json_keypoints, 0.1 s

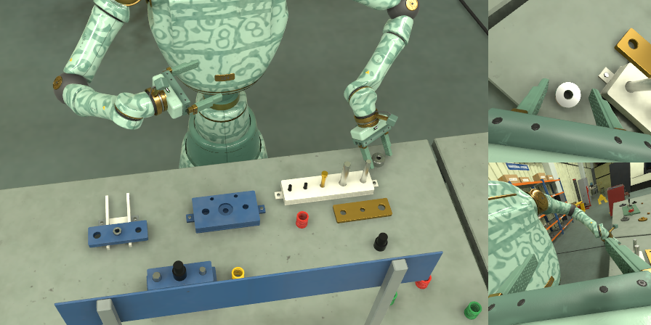R 331 -67 368, -41 91 -7, 91 40 -9, 110. L 389 428 24, 49 28 -82, 51 -86 1, 66. Base. Camera 1407 -120 1528, -57 8 -82, 14 99 0
{"right": {"points": [380.1, -176.3, 376.0, 272.1, -92.9, 373.5, 390.7, -41.0, 361.7]}, "left": {"points": [329.6, 394.3, 123.1, 410.8, 390.8, 24.8, 367.1, 465.3, 24.0]}, "base": [0.0, 0.0, 0.000]}

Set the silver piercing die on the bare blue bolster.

{"right": {"points": [379.9, -176.5, 376.0, 271.9, -93.1, 373.5, 390.5, -41.2, 361.7]}, "left": {"points": [328.5, 394.7, 123.7, 399.5, 408.4, 25.2, 376.1, 448.4, 24.8]}, "base": [-0.1, -0.1, 0.000]}
